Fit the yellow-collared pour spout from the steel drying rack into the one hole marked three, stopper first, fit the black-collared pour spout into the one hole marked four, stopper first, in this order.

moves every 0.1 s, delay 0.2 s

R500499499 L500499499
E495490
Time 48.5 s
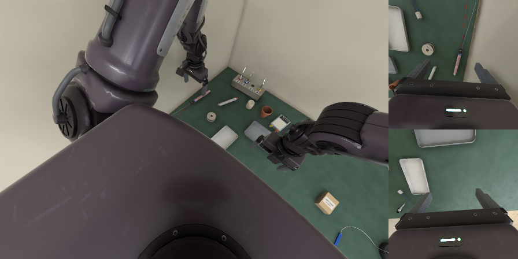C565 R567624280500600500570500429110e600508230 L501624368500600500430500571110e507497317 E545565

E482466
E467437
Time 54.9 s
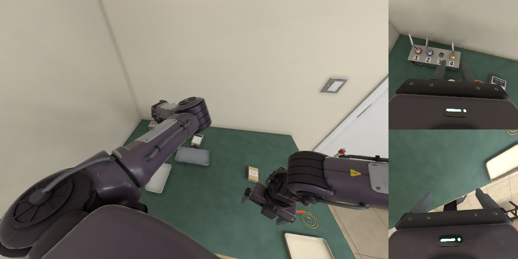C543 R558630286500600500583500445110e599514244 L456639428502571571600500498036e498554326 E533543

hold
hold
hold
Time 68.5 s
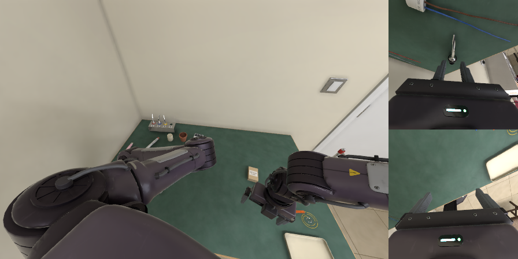C543 R558631286500600500583500445110e599515244 L403666306451583474546500411034e505582312 E533543

L500513499500500501500
L500509499
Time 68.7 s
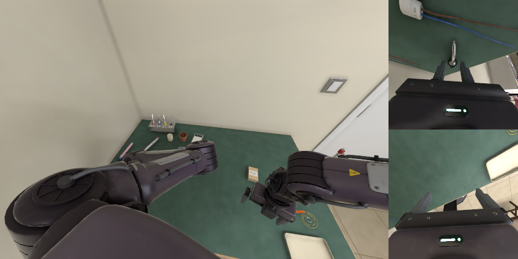C543 R558631286500600500583500445110e599515244 L403670306449582474546500411034e505583311 E533543

L500504499
L500502499
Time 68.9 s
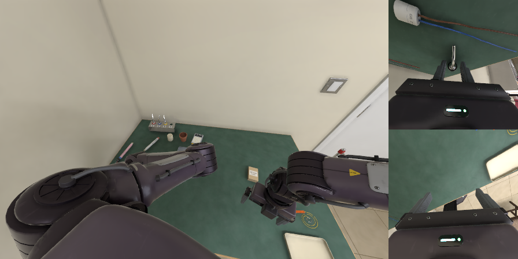C543 R558631286500600500583500445110e599515244 L403672306449582473547500412034e505584310 E533543

hold
hold
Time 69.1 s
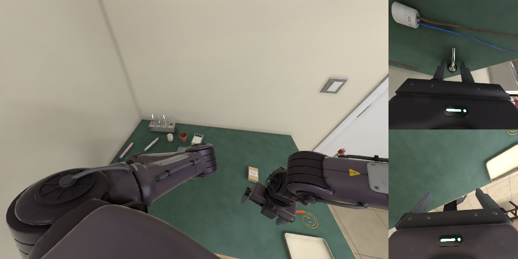C543 R558631286500600500583500445110e599515244 L403673306449582473547500411034e505585310 E533543

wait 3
L499500500
hold
hold
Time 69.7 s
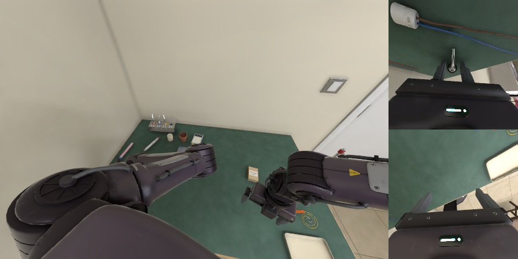C543 R558631286500600500583500445110e599515244 L403673306449582474547500411034e505585310 E533543

hold
L500499499500500500466
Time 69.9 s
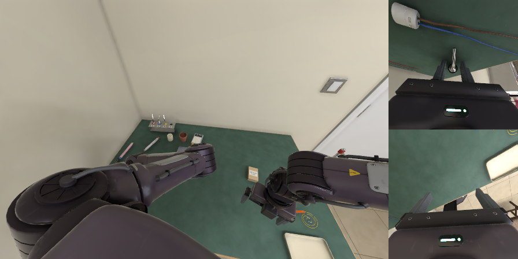C543 R558631286500600500583500445110e599515244 L403673306449582473547500411034e504585310 E533543

hold
hold
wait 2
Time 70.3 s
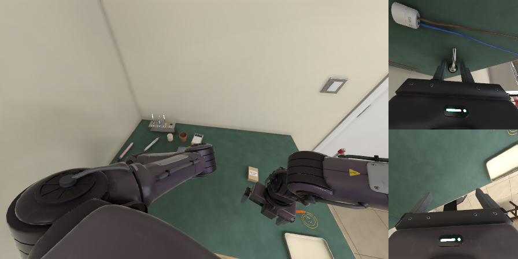C543 R558631286500600500583500445110e599515244 L403673306449582473547500411023e504585311 E533543

hold
hold
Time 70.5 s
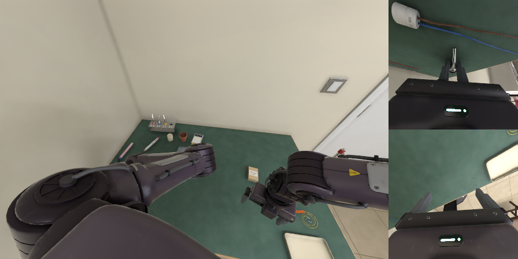C543 R558631286500600500583500445110e599515244 L403673306449582473547500411008e504585310 E533543

hold
L500495499
L500487499
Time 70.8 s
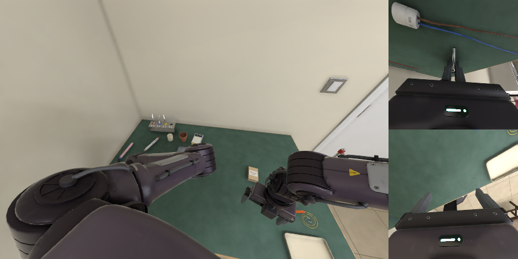C543 R558631286500600500583500445110e599515244 L403673306449582473547500411007e504585311 E533543

L501476499
L501465500e507480505
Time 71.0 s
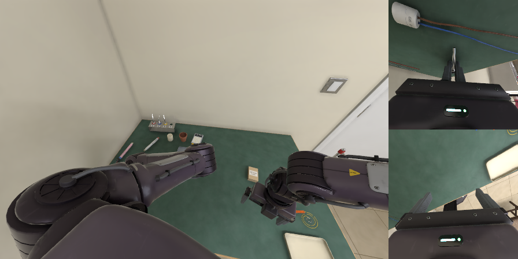C543 R558631286500600500583500445110e599515244 L403670306449582474546500411007e505584311 E533543

L504461508503498499500
L509465521507496498500
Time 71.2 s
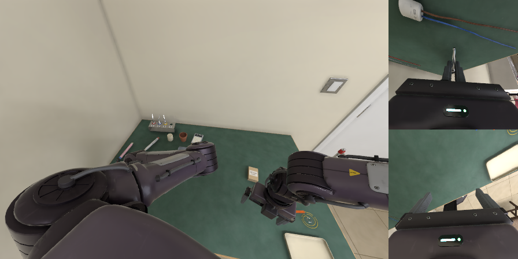C543 R558631286500600500583500445110e599515244 L403665306449582474546500411007e507580311 E533543

L514473533512494497500
L517481544515492496500
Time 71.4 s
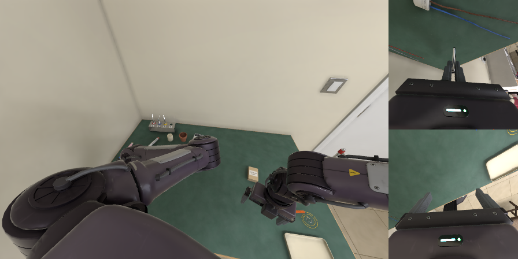C543 R558631286500600500583500445110e599515244 L404657309451583476548503412007e508573313 E533543

L519486549517491495500
L520487550518491494500
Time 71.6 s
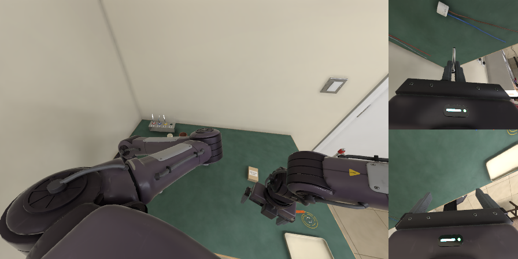C543 R558631286500600500583500445110e599515244 L408652318454587482553510416007e509567315 E533543

L521487551518491495500e501472504
L521487551518491495500
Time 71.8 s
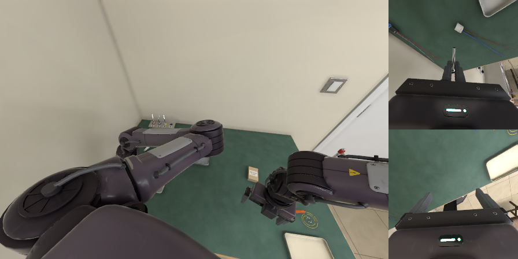C543 R558631286500600500583500445110e599515244 L413649329459590490559518421007e509561316 E533543

L520487551518492495500
L520488551518492495500
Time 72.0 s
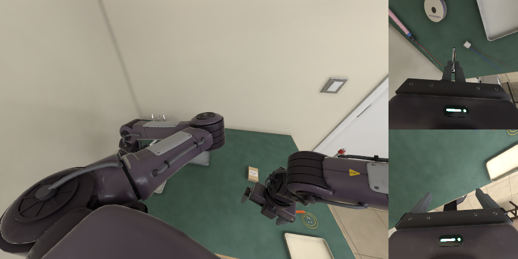C543 R558631286500600500583500445110e599514244 L417646340463593500565526429007e509556317 E533543

L521489551518491495500
L521489552518491495500
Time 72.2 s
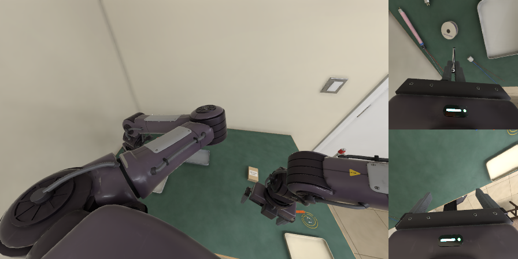C543 R558630286500600500583500445110e599514244 L422643352466593510571532437007e509552317 E533543

L521490551517491493500e497488503
L521492551516492489500e490484509
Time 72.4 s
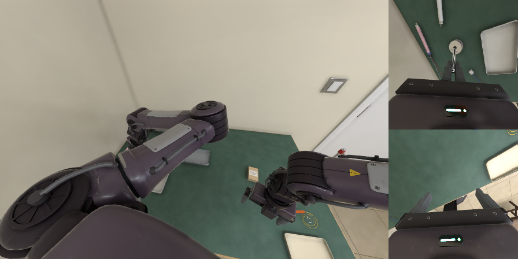C543 R558630286500600500583500445110e599514244 L426641363469593520576537447007e510550316 E533543

L521493551515492487500
L522494551514492487500
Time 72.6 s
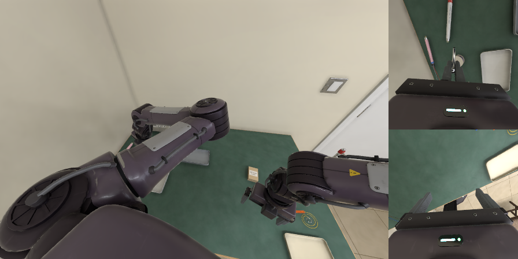C543 R558631286500600500583500445110e599515244 L431640375473592529582538457007e507547318 E533543

L522494551514492487500
L523495551514493486500
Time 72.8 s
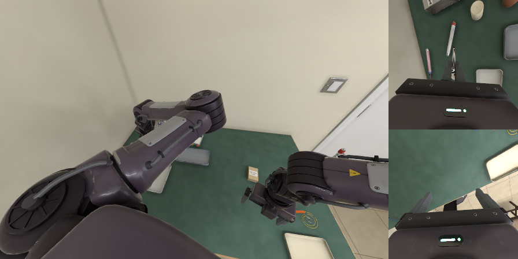C543 R558630286500600500583500445110e599514244 L436638386480590538588534466007e505544321 E533543

L522495551515493487500
L522496550515492487500e484498512
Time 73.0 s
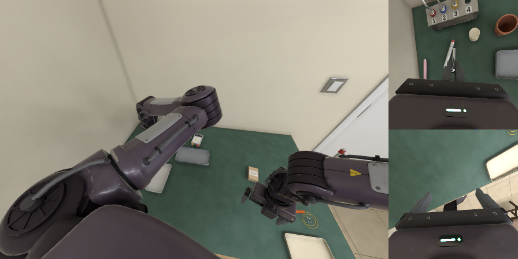C543 R558630286500600500583500445110e599514244 L441637398487588546593527475007e501543323 E533543

L521496549514492487500
L519495547513492488500
